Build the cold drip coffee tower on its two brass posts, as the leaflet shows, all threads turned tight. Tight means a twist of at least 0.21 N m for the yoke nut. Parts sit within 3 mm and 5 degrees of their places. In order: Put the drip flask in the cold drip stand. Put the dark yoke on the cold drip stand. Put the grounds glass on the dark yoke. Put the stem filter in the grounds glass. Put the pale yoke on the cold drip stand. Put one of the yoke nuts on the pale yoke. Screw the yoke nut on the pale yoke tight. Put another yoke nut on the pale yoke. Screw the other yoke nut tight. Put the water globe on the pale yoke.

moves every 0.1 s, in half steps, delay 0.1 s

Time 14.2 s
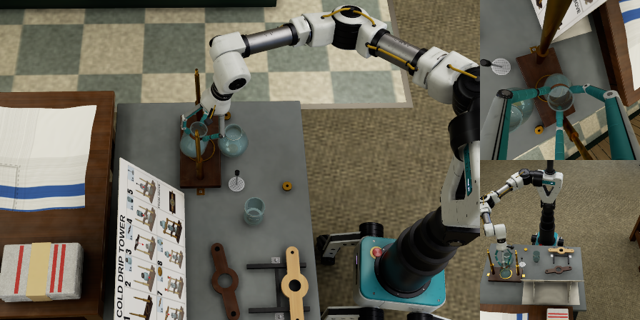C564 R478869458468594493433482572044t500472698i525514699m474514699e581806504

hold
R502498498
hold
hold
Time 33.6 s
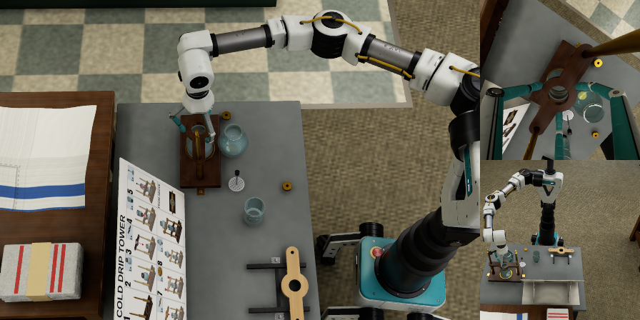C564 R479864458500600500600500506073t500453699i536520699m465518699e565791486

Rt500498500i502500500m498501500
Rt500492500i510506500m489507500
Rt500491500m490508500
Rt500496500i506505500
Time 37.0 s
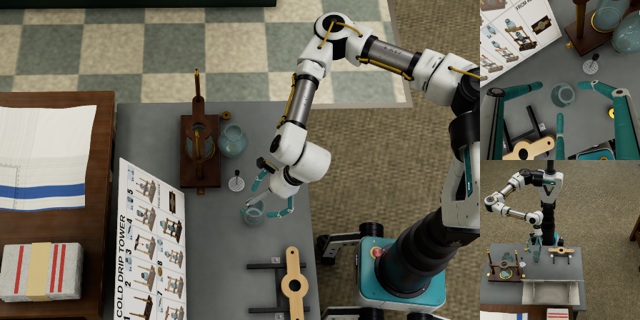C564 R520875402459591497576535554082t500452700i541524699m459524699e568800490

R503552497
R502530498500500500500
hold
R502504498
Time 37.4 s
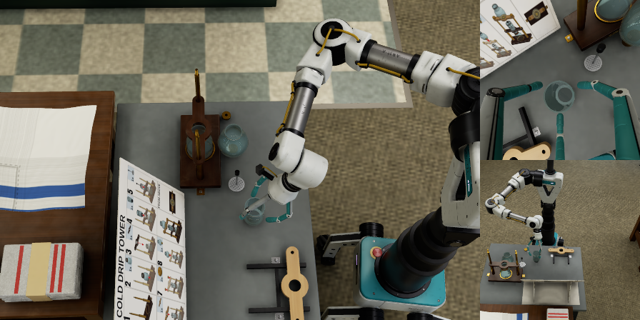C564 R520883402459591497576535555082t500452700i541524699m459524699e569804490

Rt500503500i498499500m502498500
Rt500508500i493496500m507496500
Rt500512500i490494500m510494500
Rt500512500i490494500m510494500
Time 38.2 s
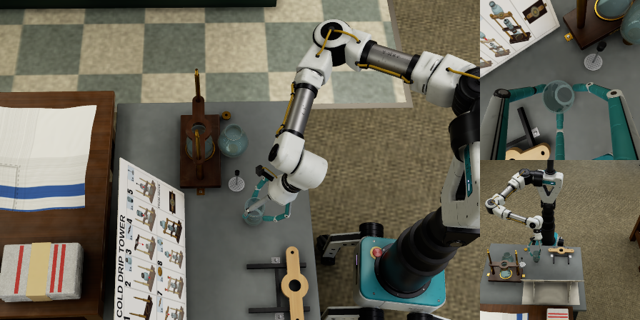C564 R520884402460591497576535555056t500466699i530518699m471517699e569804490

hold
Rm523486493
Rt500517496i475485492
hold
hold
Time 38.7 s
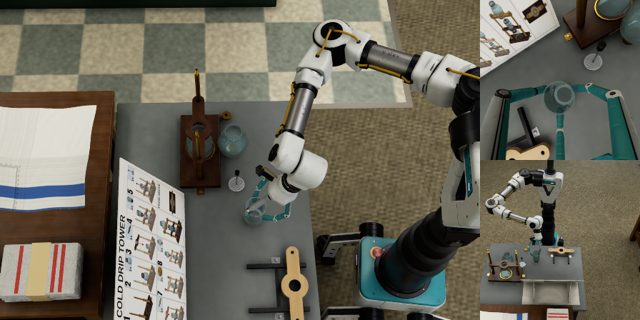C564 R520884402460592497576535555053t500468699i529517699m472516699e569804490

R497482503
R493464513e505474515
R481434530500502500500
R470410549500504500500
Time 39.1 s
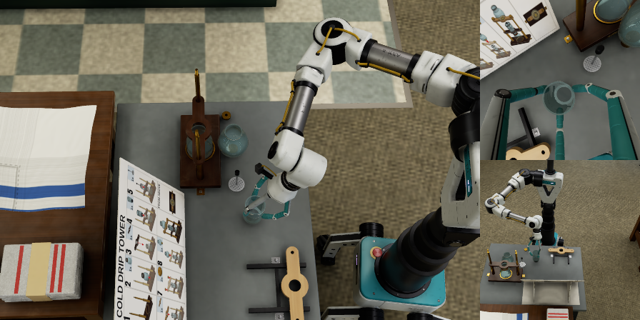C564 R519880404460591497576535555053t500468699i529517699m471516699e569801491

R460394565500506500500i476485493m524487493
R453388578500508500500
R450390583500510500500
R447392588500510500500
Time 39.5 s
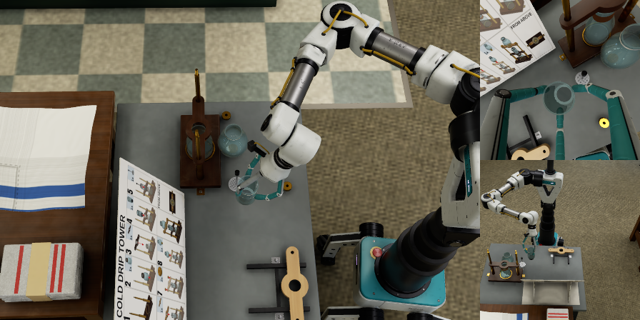C564 R512864415460591499578535552053t500468699i529517699m472516699e574793499

R444400594500510500500
R442408600500510500500
R438422609500512500500
R437436615502512500500
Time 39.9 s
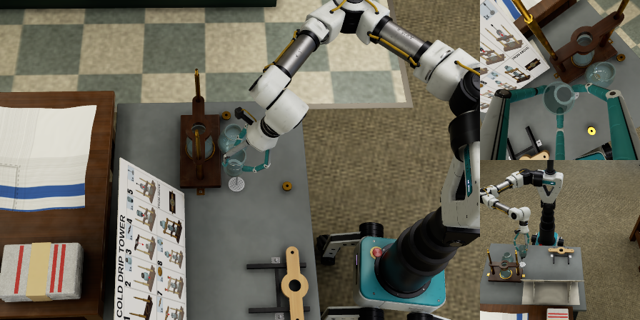C564 R502849431460592501581535547053t500468699i529517699m472516699e579786506

R428448615502512502500e530478530
R420460609502510502500e520484519
R412474595502508502500e503490503
R410488580500506500500
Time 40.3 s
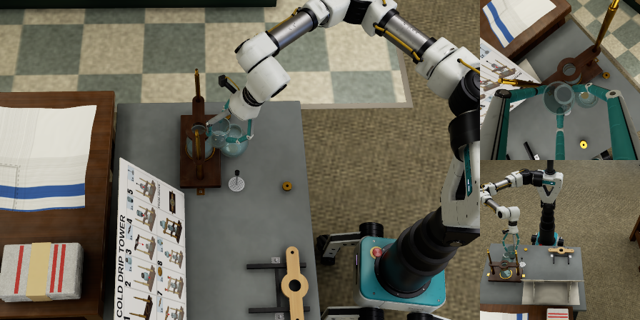C564 R490843449460591503583535543053t500468699i529517699m472516699e582783509

R425500559
R446508539501504502500
R471506520502502502500i475486492m524488493
hold
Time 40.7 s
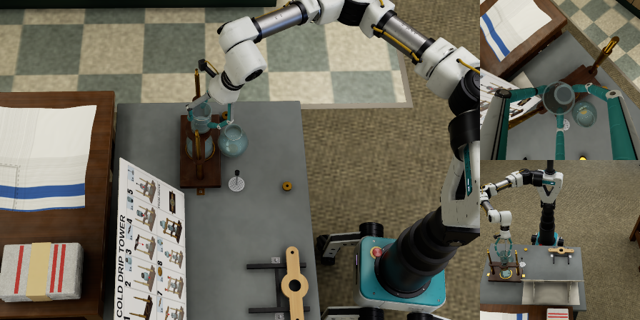C564 R480844457460592504584535541053t500468699i529517699m472517699e580784507

hold
R500496498
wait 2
R500496498500500498500
R498500498499500496500
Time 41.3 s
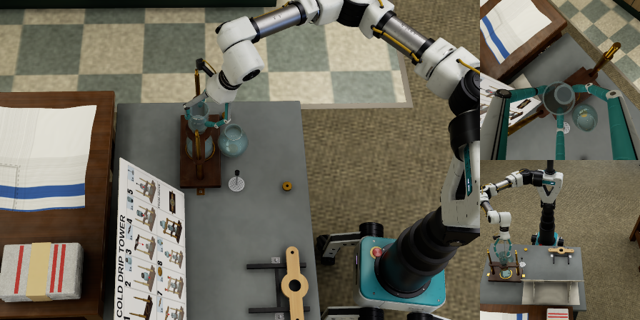C564 R479844457460591504584535541053t500468699i529518699m472517699e580784507

R497502497500500492500
R497504497500500492500
R497506497500500492500
R498508498
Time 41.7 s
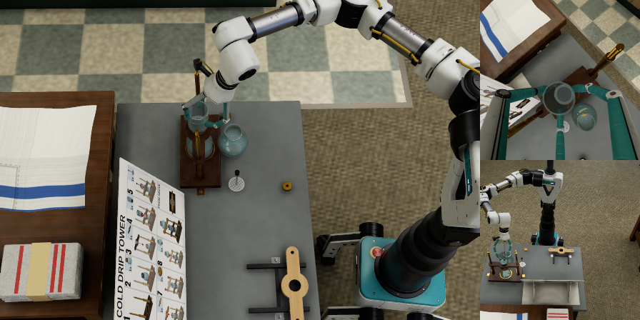C564 R479845457463593504586532541053t500468699i529518699m472517699e578784505

R500510498
R502510498
R502510498
R503510497
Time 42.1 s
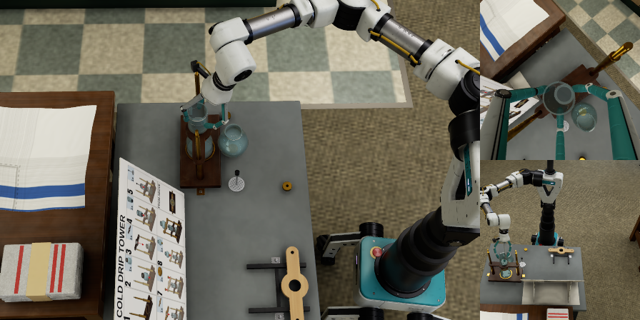C564 R478847457465594504586531541053t500468699i529518699m472517699e578785504

R502510498
R502510498
R502510498
R503512497
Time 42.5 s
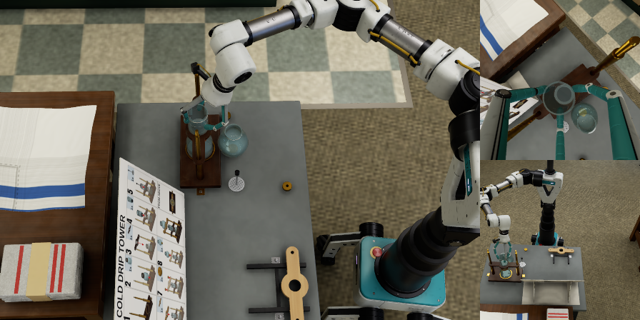C564 R478849457465594504586531541053t500468699i529518699m472517699e578786504

R503510497
R503508497
R500504498t500516496m525488492
hold
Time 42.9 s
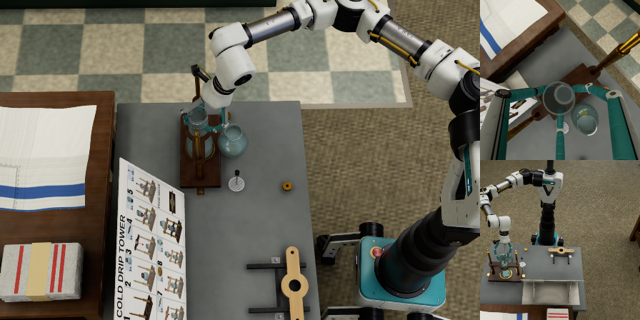C564 R478851457465594504586531541053t500468698i529518699m472517699e578787504

R500502498
R502496498
hold
hold
hold
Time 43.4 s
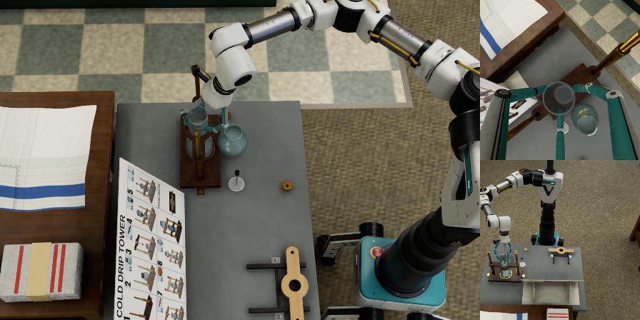C564 R478851457465594504586531541053t500468698i529517699m472517699e578787504

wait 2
R500498498t500508499i487493497m513494497
Rt500499500i500500501m500500501
Ri501500500m499500500
Rt500499500i501500500m499501500
Rt500499500i501501500m499501500
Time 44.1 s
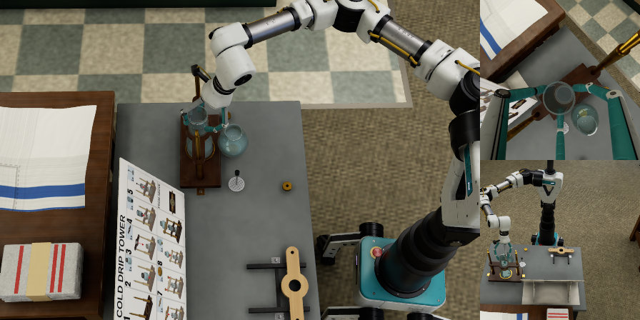C564 R478851457465594504586531541057t500466699i531518699m470518699e578787504

Rt500497500i502501500m498501500
Rt500491500i507504500m492504500
Rt500491501
hold
hold
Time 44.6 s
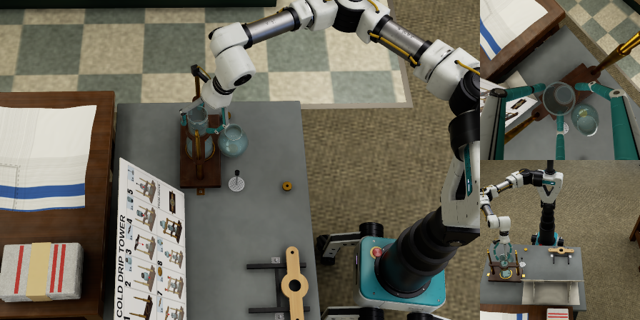C564 R478851457465594504586531541074t500457699i538522699m463522699e578787504

Rt500499500
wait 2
R505480497
R507460497
R521434497500502498500
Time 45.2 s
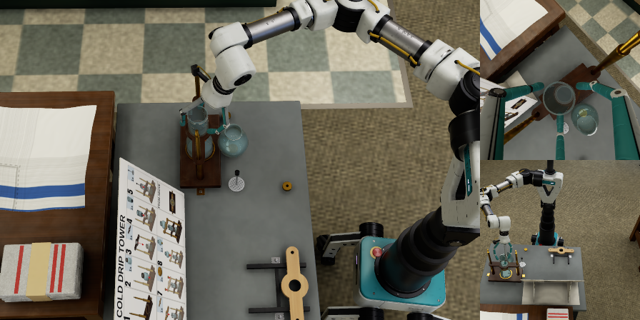C564 R478849457465594504586531541076t500456700i538522699m462522699e578786504

R538422494499502496500t500503500i498498500m502498500
R568438491498506489500t500508500i493495500m507496500
R590466484495510485500t500512500i490494500m510494500
R599506470494514480500t500512500i490494500m510494500
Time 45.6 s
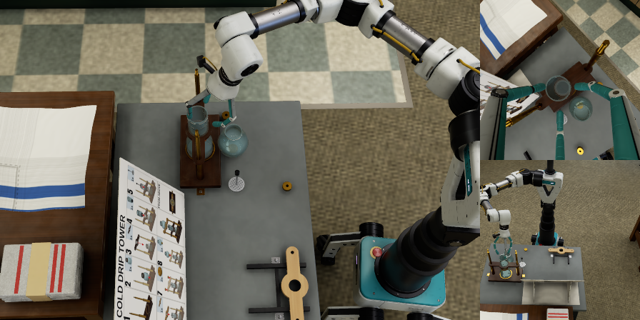C564 R487840456469595504588528538060t500464700i532518700m469518699e580782507

R593536454493516476500t500512500i489494500m510494500
R573558433492518473500t500503499i496498499m503498499
R553572420492518472500t500512497i485491496m515491496
R537584410494520472500t500503500i497499500m503498500
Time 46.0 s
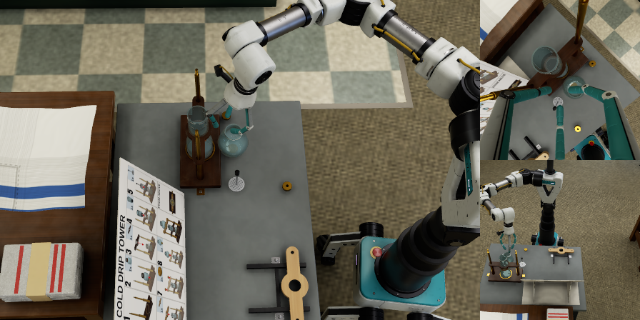C564 R500847448481598502594517529034t500476698i520511698m480512698e579785506

R531594411494520472500t500505499i493496499m506496499
R526598414496518474500t500497501i505503502m496503502
R521594425497516479500m497502502
R515578444497510485500
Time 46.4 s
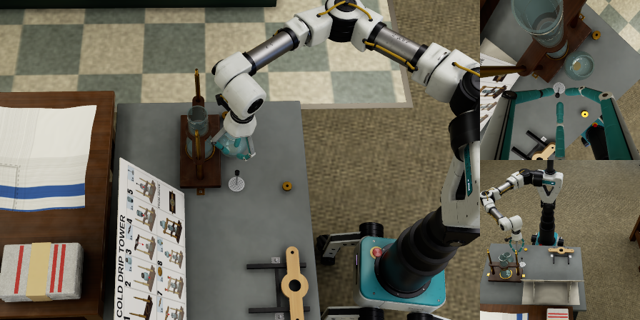C564 R505862435496600501598504519032t500478699i519511699m481511699e572792497

R510558465498506489500t500499501
R506534483
hold
hold
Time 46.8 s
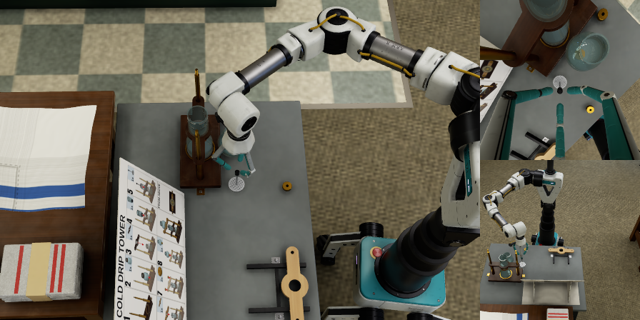C564 R507870430501600500599499516034t500477700i520512699m480512700e570796493

hold
hold
R503508497
R503518497502500502500
R505534497
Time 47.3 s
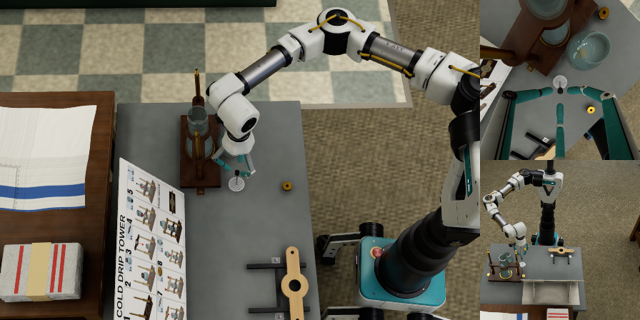C564 R507871430500600500599500516034t500477700i520512699m480512700e570796493

R505542497
R505540497
R503530497
R502518498
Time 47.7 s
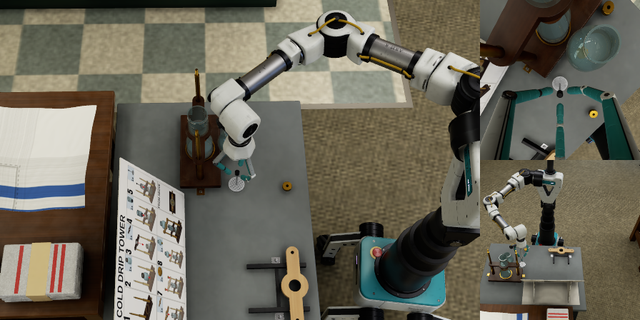C564 R507878430500600500599500516034t500477700i520512699m480512700e570799493

hold
hold
Rt500503500i498499500m503498500
Rt500509500i493496500m508495500
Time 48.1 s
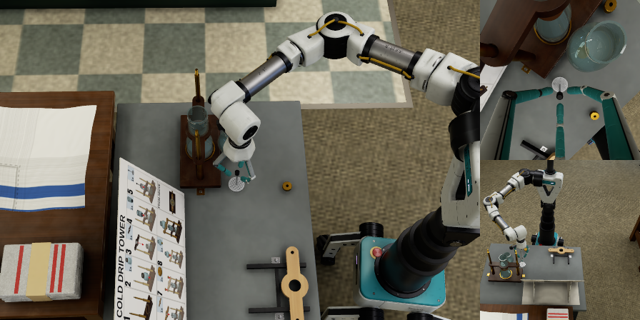C564 R507879430500600500599500516034t500477700i520512699m480512700e570800493

Rt500512500i490494500m511494500
Rt500505500i490494500m505497500
Rt500505500i496497500m504497500
Rt500504499i498499499m504497498
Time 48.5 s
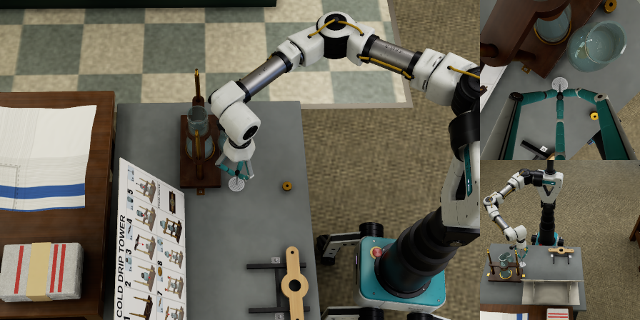C564 R507879430500600500599500516012t500487700i510506700m489506700e570800493

Rt500509496i492496496m511494495
Rt500511495i488493494m513492494
Rt500509496i489493495m511493495
Rt500511496i486491494m514491494
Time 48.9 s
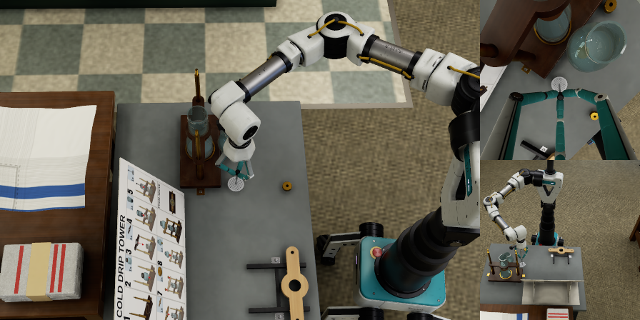C564 R507879430500600500599500516009t500489698i510506699m491506699e570800493

Rt500512496i485490493m515490493
hold
hold
R500482500
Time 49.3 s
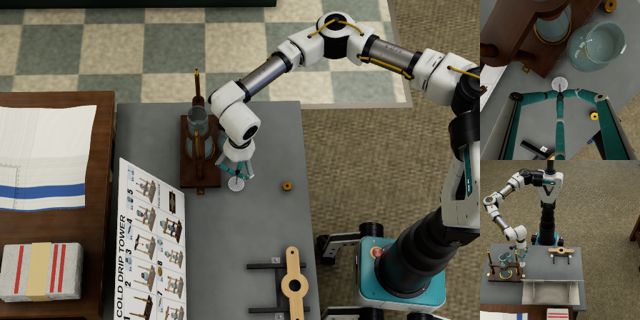C564 R507879430500600500599500516009t500490698i510506699m491505699e570800493

R497462503
R491428512e500462508
R487398522
R483376531t500513496i484489493m517490493
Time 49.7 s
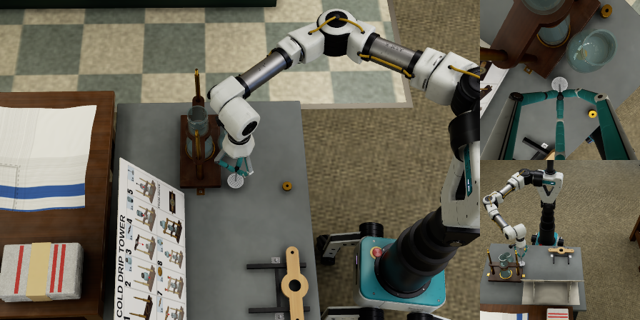C564 R506871432499600500599501516009t500490698i510506699m491505699e570796494

R479366538t500515495i482488492m519489492
R476364544t500517493i479487490m521487490
R473364547t500518493i478486489m522486489
R472362543m522486490
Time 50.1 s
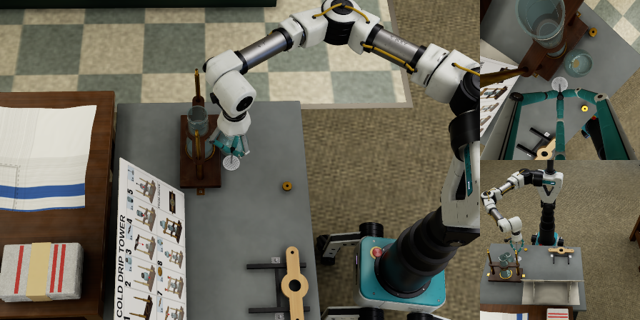C564 R502850439499600500599501516008t500490698i510506698m492505699e570786495

R471362536
R469362530
R461364528
R446382537
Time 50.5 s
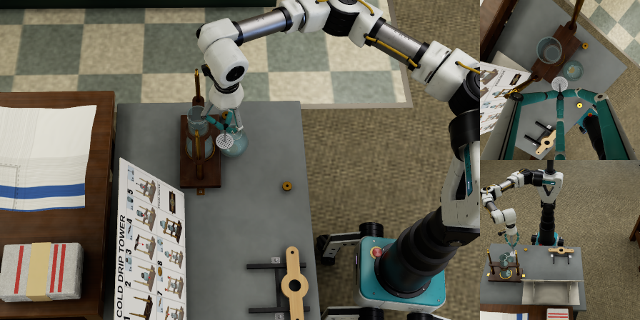C564 R496829445499600500599500516008t500490698i510506698m492505699e569776493

R432408546
R421446558
R418476561
R433498552
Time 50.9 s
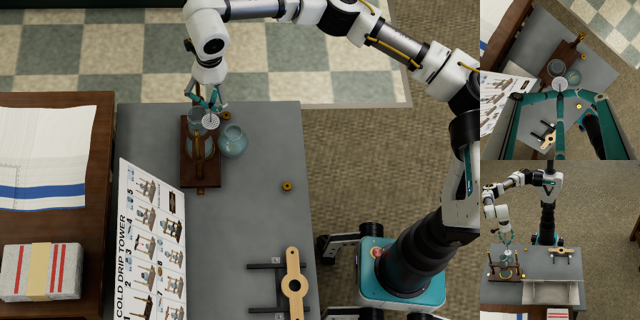C564 R485818453500600500599500516008t500490698i510506698m492505699e565769485

R452506538
R475506521
hold
hold
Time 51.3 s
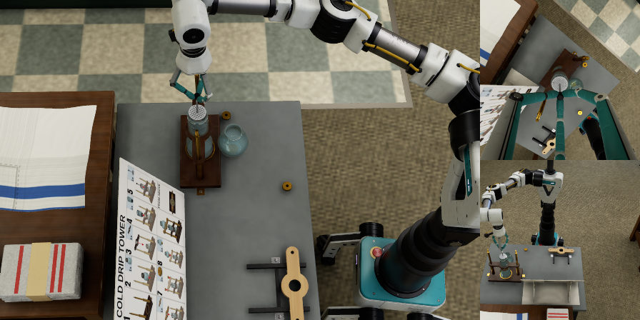C564 R478819458500600500599500516008t500490698i510506698m492505699e563768480

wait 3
R503498497
R501500496500500498500
R501504494
R502508492503500497500
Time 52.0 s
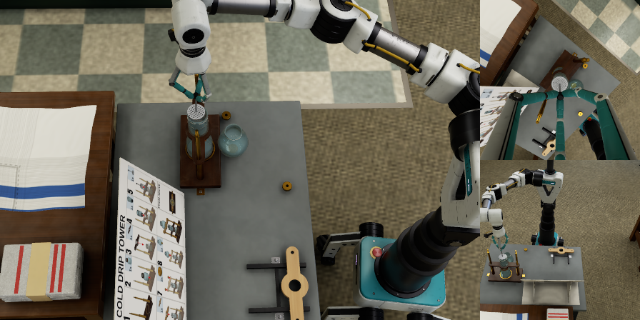C564 R478820458500600500599500516008t500490698i510506698m492505699e562768480

R503510495
R503510497
R503508497
R502508498
